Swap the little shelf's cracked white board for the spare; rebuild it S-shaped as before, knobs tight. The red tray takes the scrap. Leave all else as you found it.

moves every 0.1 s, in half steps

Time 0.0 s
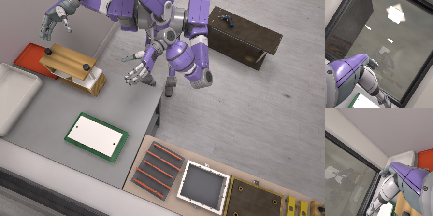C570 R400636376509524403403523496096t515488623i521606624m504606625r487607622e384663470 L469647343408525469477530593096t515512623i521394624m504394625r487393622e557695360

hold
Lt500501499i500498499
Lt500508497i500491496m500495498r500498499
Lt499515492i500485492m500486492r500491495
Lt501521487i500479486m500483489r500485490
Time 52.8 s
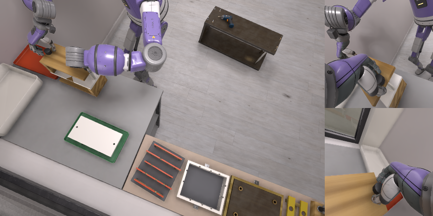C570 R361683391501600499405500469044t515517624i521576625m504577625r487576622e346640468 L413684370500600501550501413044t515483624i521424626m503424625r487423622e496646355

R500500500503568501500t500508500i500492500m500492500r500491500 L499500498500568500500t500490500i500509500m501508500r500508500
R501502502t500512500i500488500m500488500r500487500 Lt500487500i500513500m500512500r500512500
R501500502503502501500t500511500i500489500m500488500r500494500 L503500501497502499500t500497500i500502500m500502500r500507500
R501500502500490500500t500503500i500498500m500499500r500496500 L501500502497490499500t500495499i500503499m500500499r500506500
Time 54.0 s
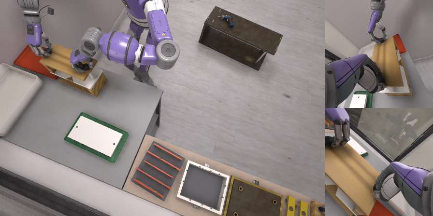C570 R362683392500600501480501402022t516529624i521566625m503568625r487562622e341640487 L413683370501600500600499500023t515471624i521434626m504433625r487439622e509644357

R497498503499392498500 L496498501500390500500
R494498502499390498500 L496496500500390500500t502481494i499514496m501507498r500501500
R494498502499388498500 L495494498500388500500
R494498502499390498500 L497496497498390501500
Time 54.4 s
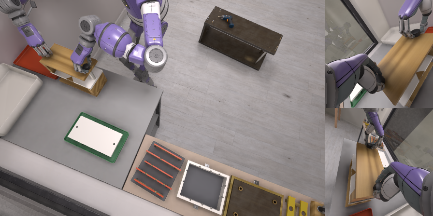C570 R361683393499600501561501421022t516529624i522566625m504568625r487562622e341641485 L412683370500600501565499576023t515471624i521434626m504433625r487439622e498650356

R496496501499408498500 L497496497497408499500
R498496501499450498500 L497496499499450498500
L499496498499482498500
L500496500
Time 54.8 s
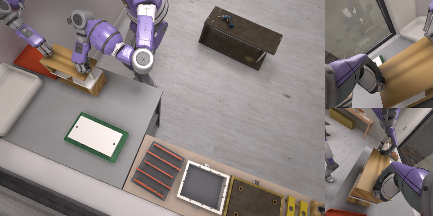C570 R361683393500600500583500444022t516529624i522566625m504568625r487562622e343642477 L412683370500600500537500593023t514471624i521435626m504433625r487440622e485655357

Lt504480494i499513496
Rt500509498i499493498m500496499 Lt502489497i499507498m500504499
R500498500t500501500i500499500m500499500 L500498500500502500500t500499500i500501500m500501500
R500500500500502500500t500499500i500501500m500501500r500501500 Lt500501500i500499500m500499500r500499500
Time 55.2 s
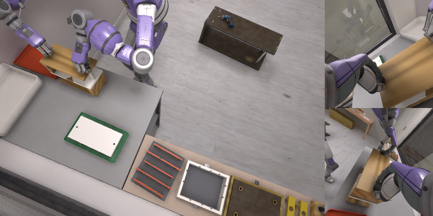C570 R361683393500600500583500444024t516528624i521566626m504568625r487562622e343642477 L412683370500600500538500593025t515473624i521434626m504433626r487440622e485655357

Rt500499500i500502500m500502500r500502500 L500500500500504500500t500501500i500498500m500498500r500498500
R500502500500522500500t500499500i500502500m500502500r500503500 L500502500502522499500t500501500i500498500m500497500r500497500
R501502497501562502500t500498500i500503500m500503500r500504500 L501502502501560497500t500502500i500497500m500497500r500496500
R502502499501594502500t500491500i500508500m500508500r500511500 L503500503500592500500t500508500i500492500m500492500r500488500
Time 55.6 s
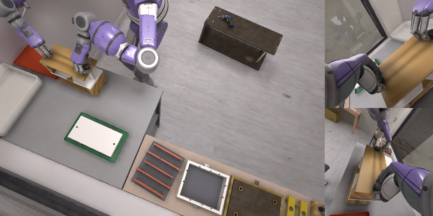C570 R361683393499600501564501423029t516526624i522570626m504571625r487565622e342642481 L411683370501600500561499579030t515475625i521431626m504430626r487436622e490653357

R504498499500608500500i500508500m500506500r500512500 L505500502500608500500t500510500i500492500r500487500
R504498499499608498500 L505500502500612500500m500496500
R503498497497610499500i499502500 L504500500503612501500t500503500
R500498496498610501500 L504498499503608501500
